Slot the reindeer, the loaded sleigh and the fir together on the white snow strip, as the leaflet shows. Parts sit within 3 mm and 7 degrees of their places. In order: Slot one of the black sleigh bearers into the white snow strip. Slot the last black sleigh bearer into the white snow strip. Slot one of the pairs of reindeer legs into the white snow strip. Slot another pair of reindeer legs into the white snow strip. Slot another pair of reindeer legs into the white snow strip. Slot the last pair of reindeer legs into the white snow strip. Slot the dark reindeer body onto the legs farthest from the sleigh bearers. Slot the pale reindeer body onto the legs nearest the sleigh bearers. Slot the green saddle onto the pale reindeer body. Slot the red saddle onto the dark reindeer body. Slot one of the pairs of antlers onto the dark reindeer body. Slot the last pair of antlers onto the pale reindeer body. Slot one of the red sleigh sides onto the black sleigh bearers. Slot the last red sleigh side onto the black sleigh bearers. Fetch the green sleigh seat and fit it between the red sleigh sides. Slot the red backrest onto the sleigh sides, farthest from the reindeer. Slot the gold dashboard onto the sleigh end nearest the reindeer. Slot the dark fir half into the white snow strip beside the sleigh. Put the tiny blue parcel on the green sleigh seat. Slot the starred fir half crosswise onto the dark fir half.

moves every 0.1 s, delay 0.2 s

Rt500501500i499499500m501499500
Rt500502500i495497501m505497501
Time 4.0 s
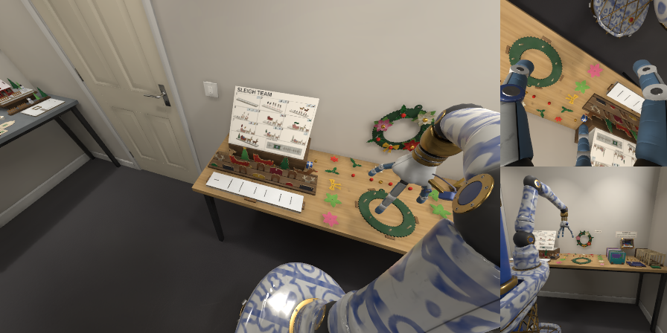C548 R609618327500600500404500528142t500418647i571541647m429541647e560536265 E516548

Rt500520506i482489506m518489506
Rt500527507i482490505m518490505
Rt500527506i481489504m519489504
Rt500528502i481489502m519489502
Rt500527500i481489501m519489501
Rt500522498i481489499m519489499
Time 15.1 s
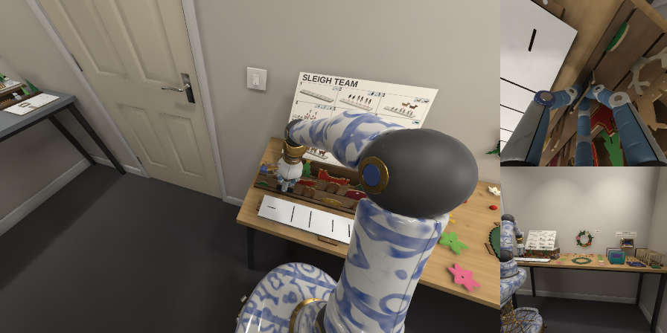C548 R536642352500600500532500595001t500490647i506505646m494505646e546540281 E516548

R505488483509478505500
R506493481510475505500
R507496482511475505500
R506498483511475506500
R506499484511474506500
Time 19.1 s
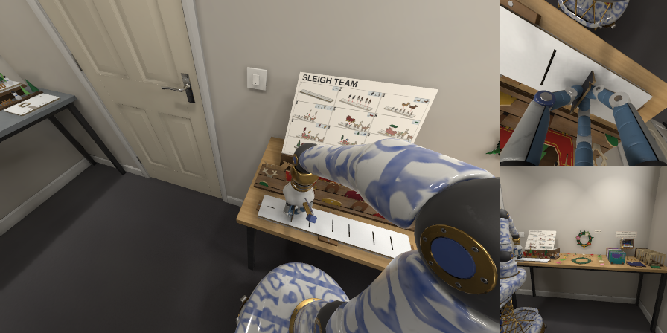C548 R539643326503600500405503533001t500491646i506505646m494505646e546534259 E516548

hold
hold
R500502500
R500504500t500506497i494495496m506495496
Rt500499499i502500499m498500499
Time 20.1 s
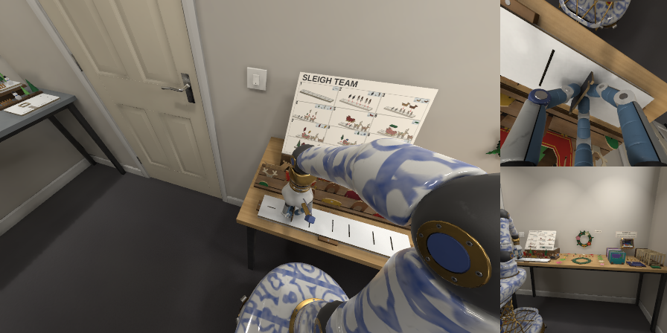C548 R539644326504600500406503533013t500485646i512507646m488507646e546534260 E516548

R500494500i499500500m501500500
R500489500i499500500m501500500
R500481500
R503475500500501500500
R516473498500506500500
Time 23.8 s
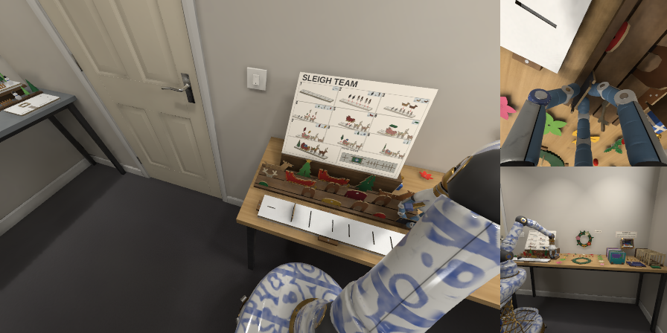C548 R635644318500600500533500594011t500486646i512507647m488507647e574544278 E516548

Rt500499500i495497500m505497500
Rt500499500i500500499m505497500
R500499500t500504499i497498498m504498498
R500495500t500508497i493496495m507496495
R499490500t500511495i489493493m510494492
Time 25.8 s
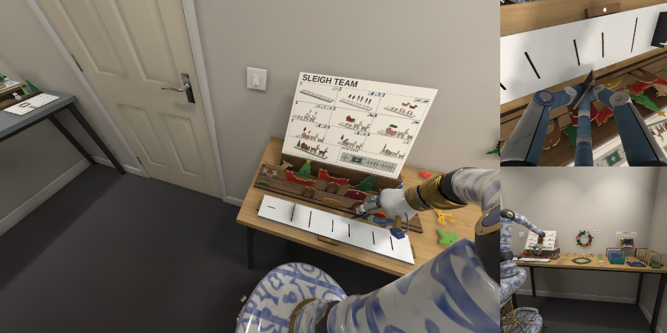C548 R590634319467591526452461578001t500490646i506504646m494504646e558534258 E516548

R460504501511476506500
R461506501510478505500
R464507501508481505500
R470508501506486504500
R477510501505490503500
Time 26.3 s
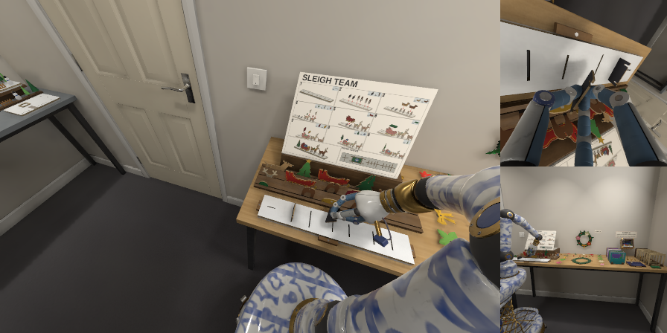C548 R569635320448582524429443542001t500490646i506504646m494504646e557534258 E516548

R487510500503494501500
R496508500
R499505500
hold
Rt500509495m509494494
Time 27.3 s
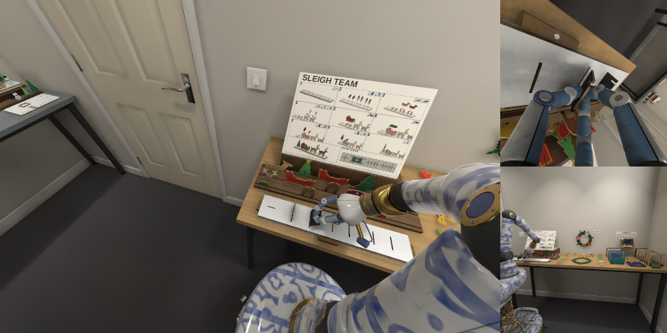C548 R558641320441578520426438526001t500490646i506505646m494505646e558535261 E516548

R500503500498500497500
R499500501496500490500
R495497501494500482500
R494496502493500479500
R494497502493500479500
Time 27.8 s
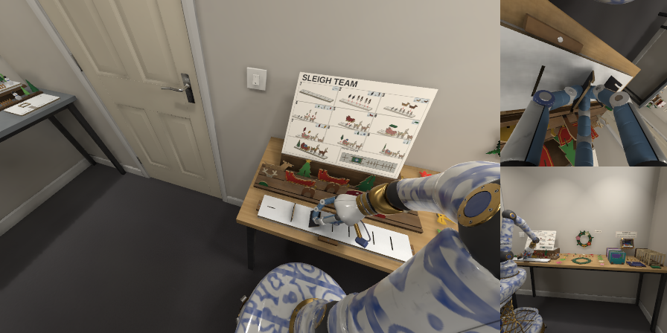C548 R558642320446583517422444527001t500490646i506505646m494505646e557535261 E516548

R494498503493500479500
R493498502493500480500t500509496m510493494
R492499502493500480500
R493501503494500482500
R494502503495500486500
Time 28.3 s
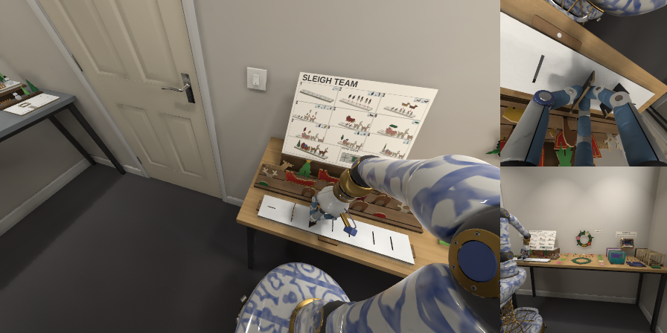C548 R556641321481598505407480532001t500490646i506505646m494505646e549533254 E516548

R495503502497500491500
R497502501498500495500
hold
R500500500
hold
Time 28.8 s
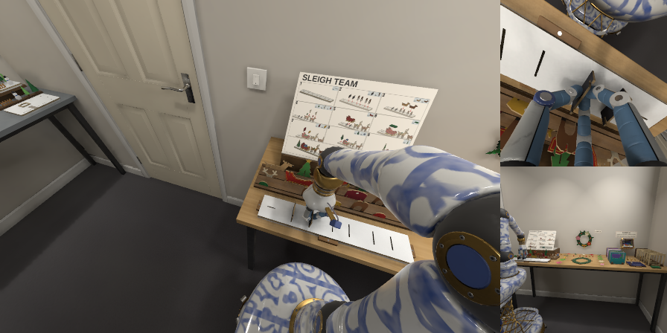C548 R554642322503600497405503532001t500490646i506505646m494505646e548534256 E516548

Rt500507497i492495496m508495495
R499502500t500502499i497498499m503498499
R499504500501500500500t500499500i501500500m499500500
Rt500499500i501501500m499501500
Rt500498499i502501499m498501499
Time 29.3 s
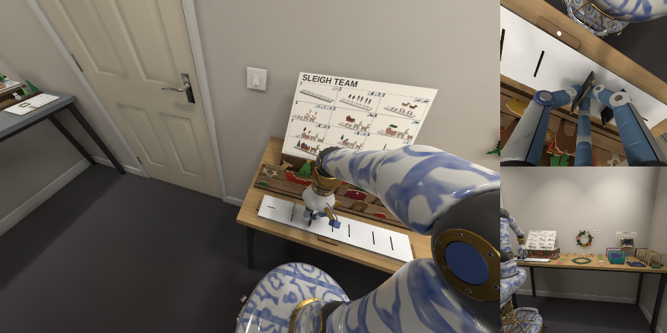C548 R553643322503600497405504532002t500489647i507505646m494505647e548534257 E516548

R500500500t500498500i502501500m498501500
R500499500t500495500i505502500m494503500
hold
R500498500t500498500i504501500m496502500
R500495500m498500500
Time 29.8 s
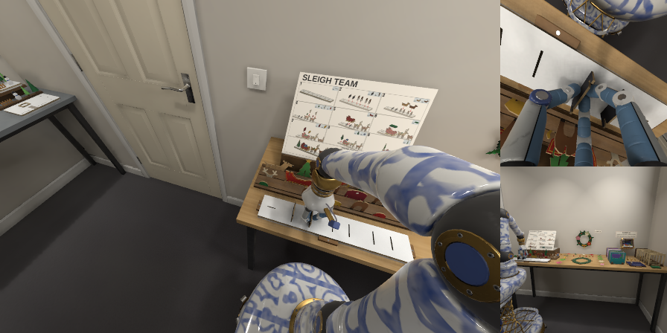C548 R553643322503600498405503532010t500485647i510507646m490507646e548534257 E516548

R500490500500501500500
R500482500500504500500
R500475501500509500500m499500500
R501474504500518500500
R502477508500525500500
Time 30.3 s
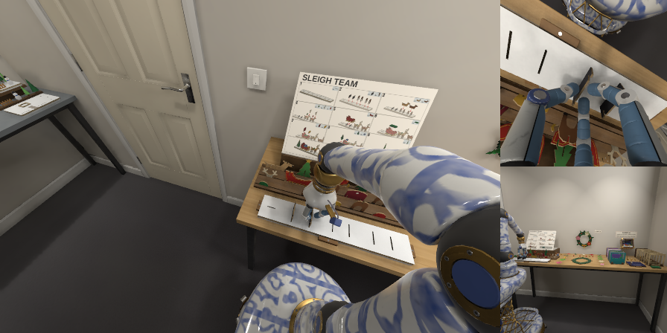C548 R553638322503600498407503536015t500484647i513508646m487508646e547533254 E516548

R502481511501528501500
R502484513501529501500
R502488515500530500500
R502491516500529500500
R503494517501529500500
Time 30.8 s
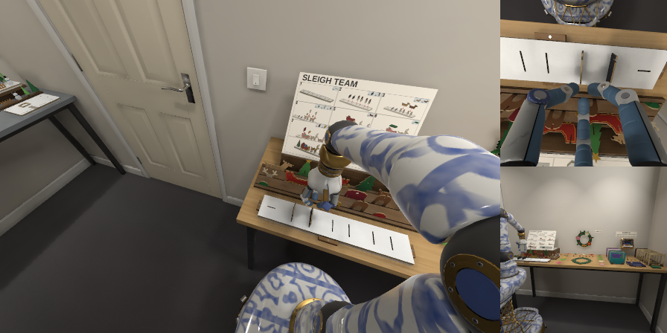C548 R554627327501600498433502574015t500484647i513508646m486508646e546533252 E516548

R503496517501530500500
R503498518501530500500
R502500518501529500500
R503503519501529500500
R503506519501529500500
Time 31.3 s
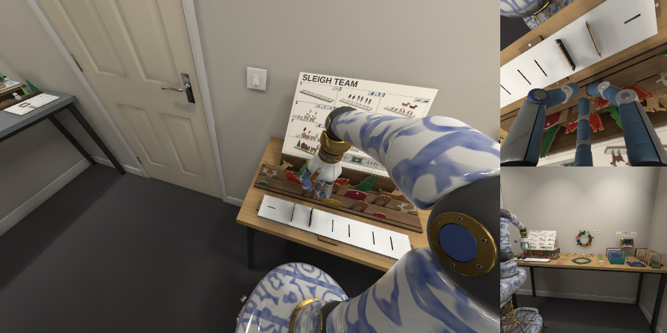C548 R556624336501600498481502598015t500484647i513508646m486508646e549534260 E516548

R502512517501529500500
R502519514501526500500
R501523509501517500500
R501523503
R500518500501502500500
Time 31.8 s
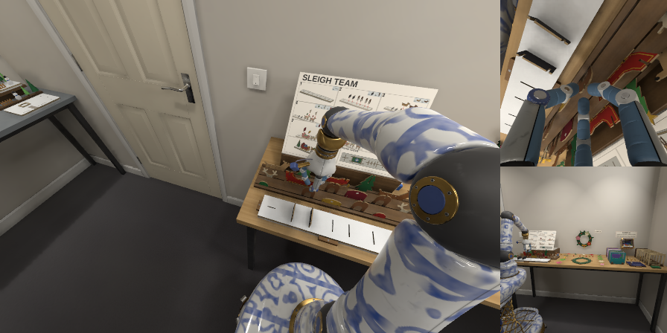C548 R557631344500600499530501596015t500484647i513508646m486508646e552536269 E516548

R500512499
R500506500
hold
hold
hold
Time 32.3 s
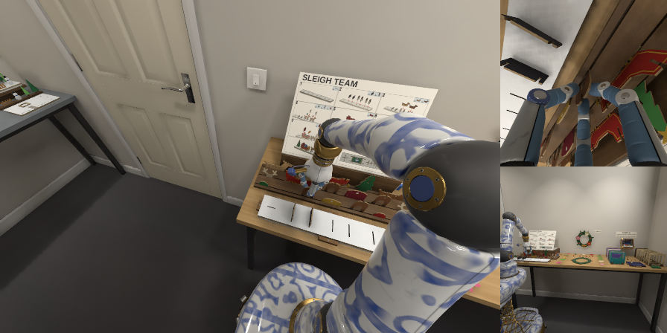C548 R557638345500600500533500594015t500484647i513508646m486508646e553537273 E516548

R499500500t500505500i497498501m504498500
R498501500
Rt500505500i496498500m504498500
Rt500505500i495497500m504497500
Rt500501500i495497500m504497500
Ri500500499m505497500
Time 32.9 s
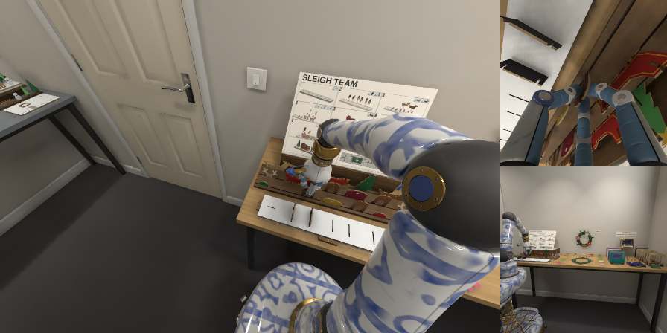C548 R556638345500600500533500594008t500489647i510506647m490506647e553537273 E516548

Rm506496499
Rt500505498i496497498m503498498
R500495500t500509496i491494496m506496495
R501489500500499500500t500512494i487492494m508494493
R502482497502496501500m510493493
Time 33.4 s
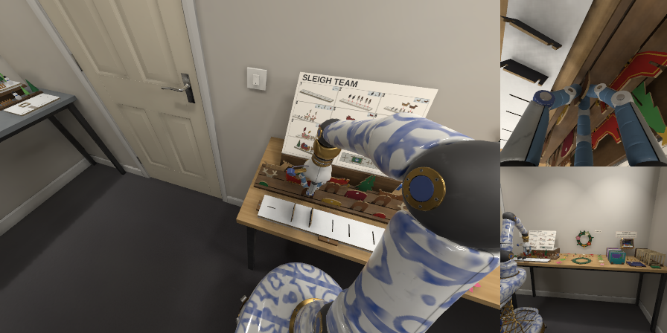C548 R556638345500600500533500594003t500489647i508505646m493505647e553537273 E516548

R505479493504492502500
R510482486507485503500t500510495i489493493
R515488480509478505500
R516493478511475506500
R516496479511474506500
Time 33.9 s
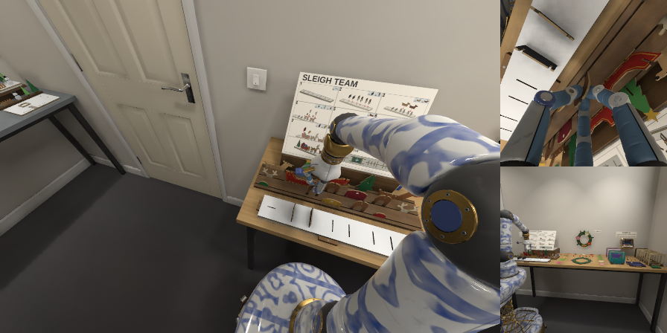C548 R559629341496600507517494598001t500490647i506505646m493505646e552535264 E516548

R515499480511474505500i492492494
R515500481511473505500
R515500482511473506500
R514501482511473506500
R514502483512474505500
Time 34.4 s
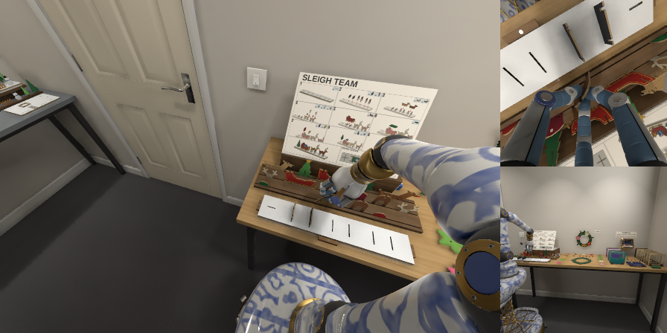C548 R567628331478595522473473592000t500490647i504504646m495505646e548533251 E516548

R514503482512474505500
R515504482511473506500
R514505482511473506500i493492495m508492495
R515506482511474505500
R515507481511476505500
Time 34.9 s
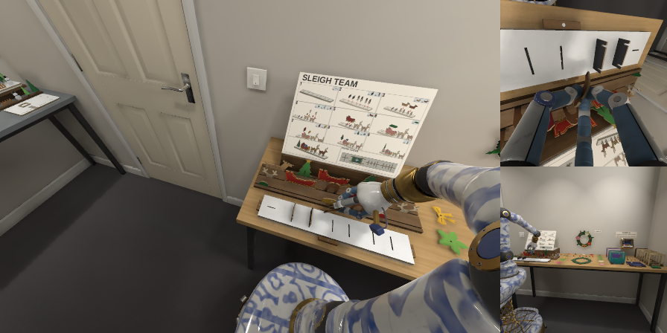C548 R573629321457586526440451563000t500490647i504504646m495505646e552533253 E516548

R513511483509479504500
R510513487507483503500
R506512493504489502500
R502509497502495501500
R500505499i493491495m507492495
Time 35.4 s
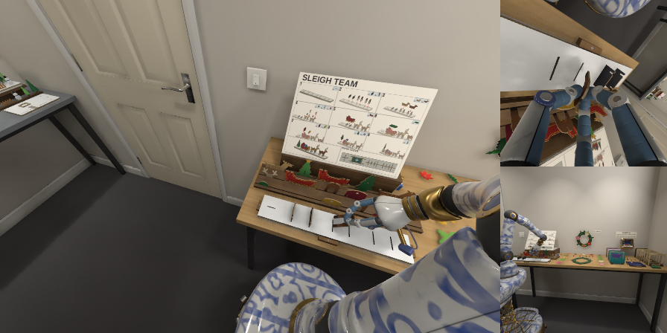C548 R579634313442578521427438528000t500490647i504504646m495504646e562536261 E516548

hold
hold
hold
R500501500497498500500
R500502501495496499500
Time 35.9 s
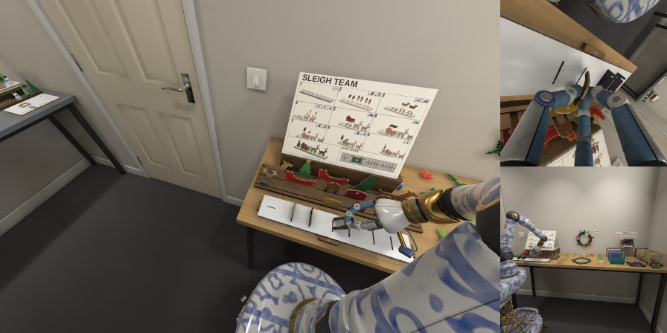C548 R580636313441578520426437526000t500490647i504504646m495504646e565536263 E516548

R499503501
R499503500
R500503499i495491495m506492495
R501501500499500498500
R498498501497500491500
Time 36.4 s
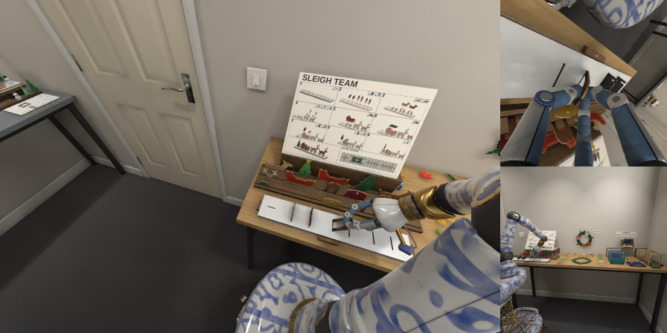C548 R579637312441579515425439526000t500490647i504504646m495504646e565537265 E516548

R494496502495500484500i491494494m509494494
R491494503493500481500
R490495504493500480500
R489495504493500479500
R488496503493500480500
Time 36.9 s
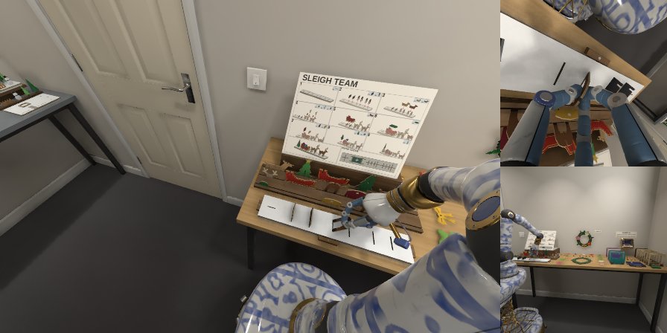C548 R578636313460591508414459530000t500490647i504504646m495504646e558535260 E516548

R489498504493500481500
R489500505494500481500
R489502504495500485500
R490503503496500489500
R494502502
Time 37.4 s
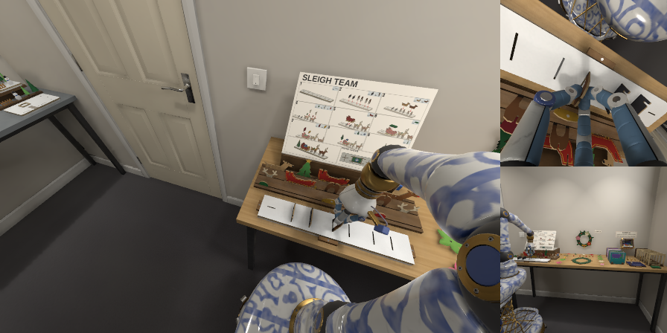C548 R573635315494600496405496532000t500490647i504504646m495504646e549533252 E516548

hold
R500500500500500500500
hold
hold
R500502500t500508496i493495495m507495495
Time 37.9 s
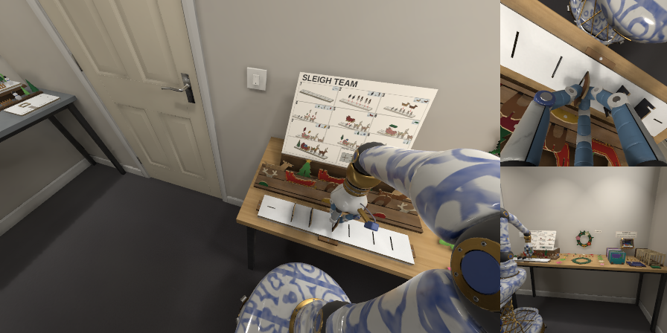C548 R571636316501600493405503532000t500490647i504504646m495504646e548533253 E516548

R500504500t500503499i498498499m502498499
Rt500499500i501500500m499500500
Rt500499500i501501500m499501500
Rt500498500i502501500m498501500
R500500500t500498500i502501500m498501500
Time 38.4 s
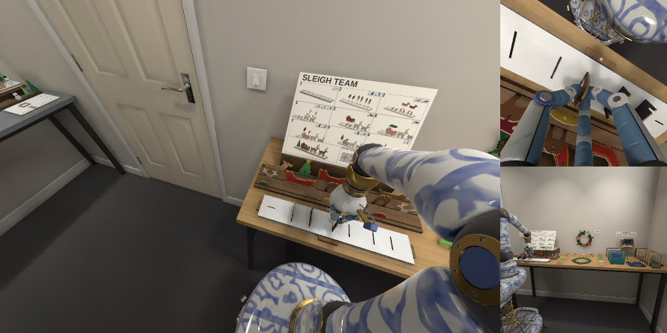C548 R571637316501600493405503532001t500488648i505505646m494505646e549533253 E516548

R500499500t500495499i506503500m495503500
R500498500i507503500m494503500
R500494500t500498499i506502500m495502500
R500489500
R501481500500503500500
R503475501500508500500
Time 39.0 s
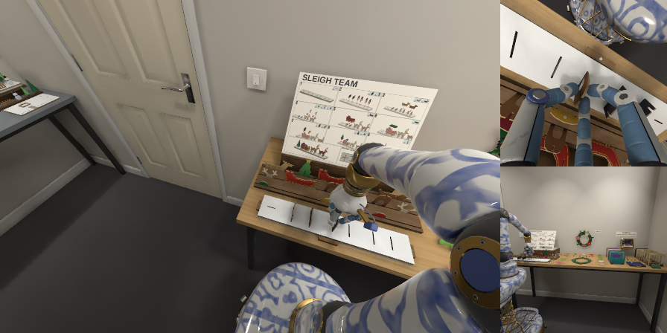C548 R571636316501600493405503532014t500483647i512508646m488508646e548533252 E516548

R510476505500517500500m499500500
R516481509501524499500
R519488511501528499500
R519492510501530499500
R519496510501530499500
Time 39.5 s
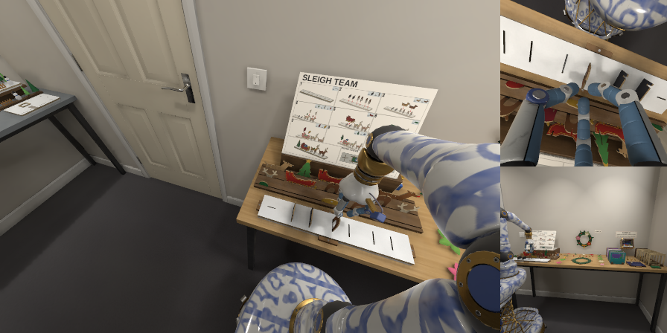C548 R574626317500600494415503552016t500483646i513508646m486508646e548533250 E516548

R519498510501530499500
R518499509501529499500
R518500509502530499500
R517502510502530499500
R517503510501530499500
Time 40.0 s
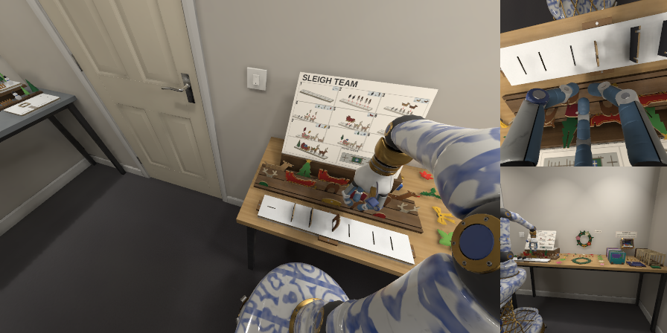C548 R584623323499600496454503589016t500483646i513508646m486508646e551534256 E516548

R518505510501530499500
R518508510502529499500
R517513510502528499500
R515519509501526499500
R510523505501517499500
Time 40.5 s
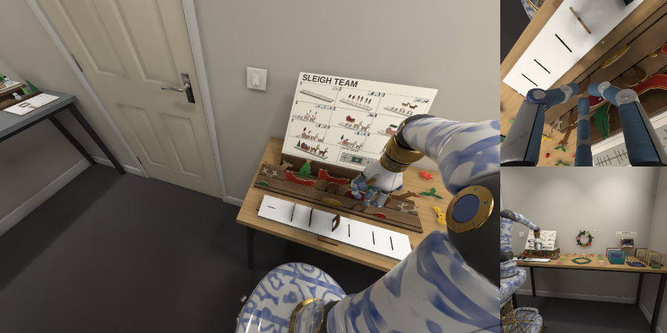C548 R594625328499600499507501600016t500483646i513508646m486508646e556535263 E516548

R504523501501508499500
R500518499
R499513500500500500500
hold
hold
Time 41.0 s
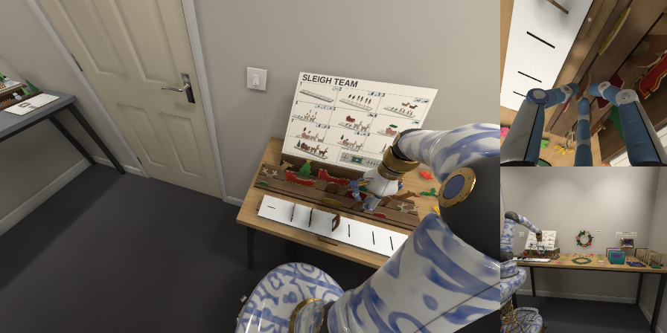C548 R598636330500600500533500594016t500483646i513508646m486508646e560537269 E516548

R500500500
hold
Rt500502500i498499500m502499500
R500500500t500505500i496498500m504498500
R500501500
Rt500505500i496497500m504498500
